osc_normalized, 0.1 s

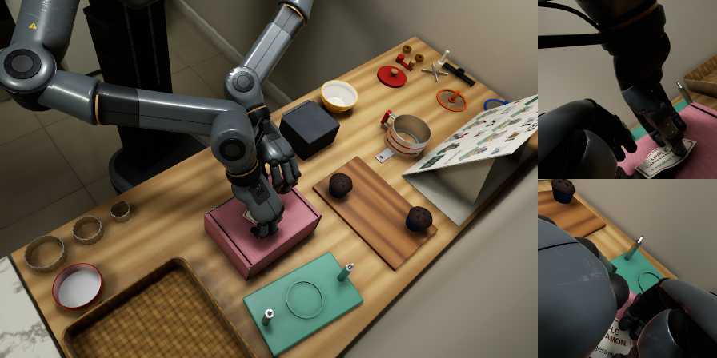R 628 -276 95, -18 7 -98, 98 -9 -18, 27, tips 17 26 124, 26 70 125, 6 69 125, -14 68 121. L 612 -215 118, 38 -18 -91, -89 20 -41, 25, tips 17 -26 123, 25 -67 124, 6 -68 124, -14 -67 121. Base. Camera 819 -636 819, -26 51 -82, 78 62 13

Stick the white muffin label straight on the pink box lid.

[0.000, 0.000, 0.000, 0.000, 0.000, 0.000, 0.35, 0.000, 0.000, 0.000, 0.000, -0.007, 0.000, 0.000, 0.000, 0.000, 0.000, 0.000, 0.000, 0.005, 0.000, -0.002, 0.000, 0.000, 0.000, 0.49, 0.000, 0.000, 0.000, 0.000, 0.000, 0.000, 0.000, 0.000, 0.000, 0.000, 0.000, 0.000, 0.000, 0.000, 0.000]
